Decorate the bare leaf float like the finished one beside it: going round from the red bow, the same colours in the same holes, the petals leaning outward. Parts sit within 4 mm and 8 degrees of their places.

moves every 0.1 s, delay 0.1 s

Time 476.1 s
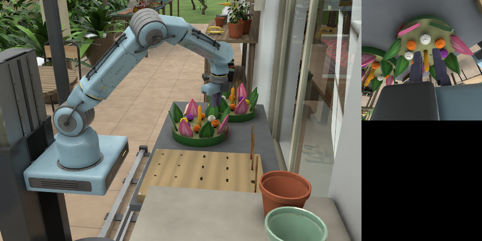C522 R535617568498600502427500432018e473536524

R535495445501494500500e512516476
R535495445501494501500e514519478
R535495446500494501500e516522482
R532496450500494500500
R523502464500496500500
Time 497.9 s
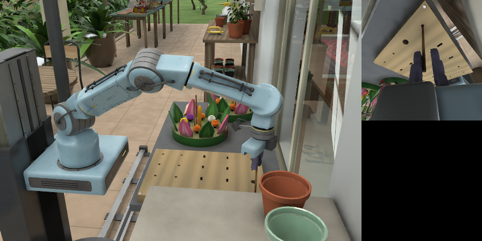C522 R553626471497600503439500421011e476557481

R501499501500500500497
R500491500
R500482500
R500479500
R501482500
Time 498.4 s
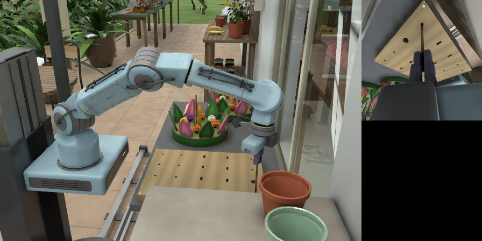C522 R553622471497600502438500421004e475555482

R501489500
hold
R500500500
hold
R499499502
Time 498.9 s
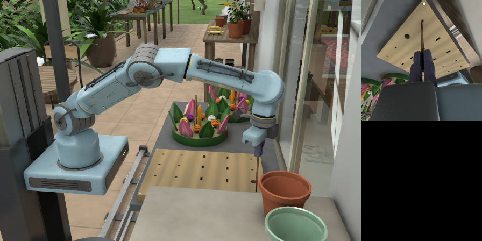C522 R553617471497600503439500421004e475554483

R496495512
R491490525
R486484540
R482481551
R480478556500500501500e482471521
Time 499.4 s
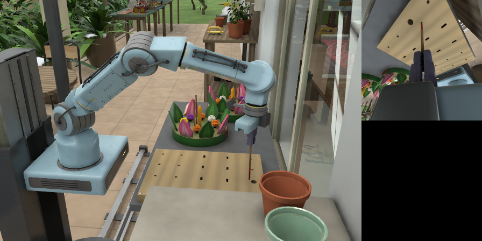C522 R549612484497600502438500421004e471546487

R480478556
R481478556
R480478558
R480478556501500501500
R481478555
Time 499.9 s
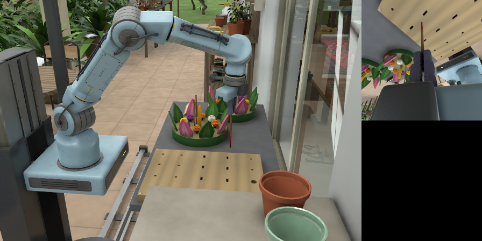C522 R537600516496600503438500421004e461531500

R481478556e487485522
R480478558e488487522
R480478557e489489523
R480479556
R480478556
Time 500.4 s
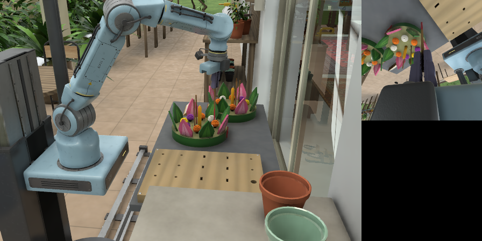C522 R526588547496600503438500421004e454523514

R480478556501499501500
R481478556
R481479556
R482484553
R484490547e505502518
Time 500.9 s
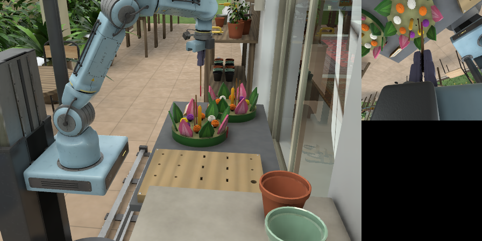C522 R515576578495600504439500421004e451520527

R488501534e506503511
R492511522
R495520513
R498525508
R499531504
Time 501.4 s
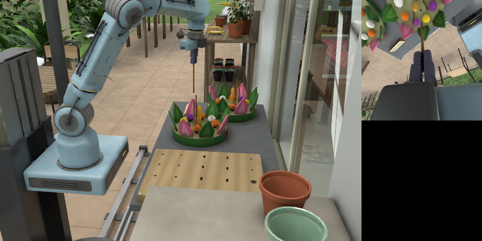C522 R510581592495600504439500421004e454521533

R500535501
R500537500
R500537500
R499537500
R499535500e514510498
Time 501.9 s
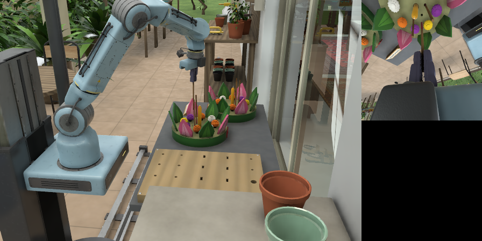C522 R510600593495600504439500421004e459524534

R500532500e515510498
R500526500
R499515500
R500505500
hold
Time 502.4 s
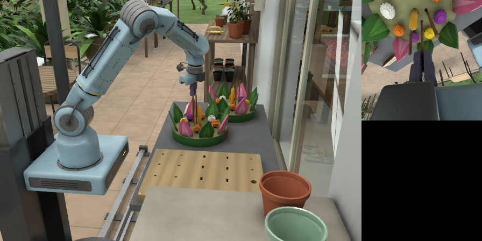C522 R510614593495600504439500421004e465529534

hold
R499504501501500501500
R498509501
R498511501
R499510501
R499510500
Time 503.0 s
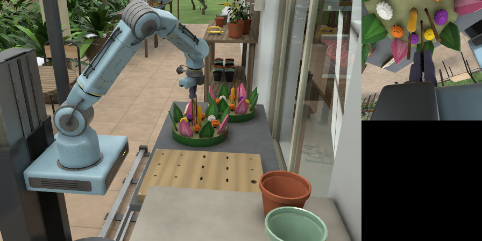C522 R509617593494600505439500421004e466530534

R499512499
R498513499
R499512499
R499508499
hold
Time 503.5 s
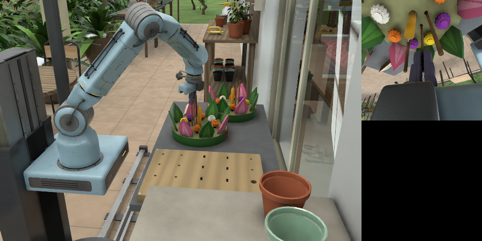C522 R509623593494600505439500421004e468531534

hold
R499501499500500501512
hold
hold
hold
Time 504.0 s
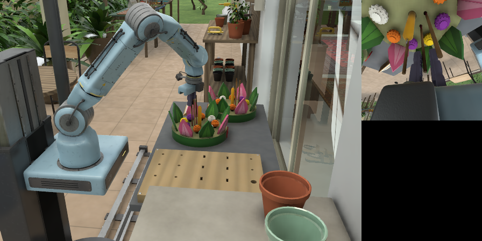C522 R508624593494600505439500421018e468532534

hold
hold
R501496501
R503489502
R502480501499500500540
R499471498499500500540
